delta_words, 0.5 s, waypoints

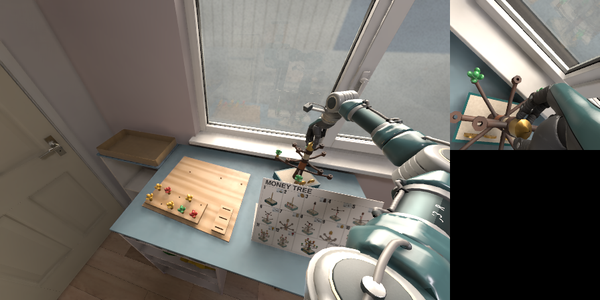R 400 430 549, -4 94 -33, 14 33 93, 23, tips 12 27 124, 24 64 125, 5 66 125, -10 41 59, -21 41 53. Base. Head -30 40. Camera 1617, 0 64 77, 100 0 0

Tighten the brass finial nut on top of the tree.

R down 5 near 1 tipnear 1 cw 29 close 15t509528490i497485495m501485494r500500499l500501498 B500500500
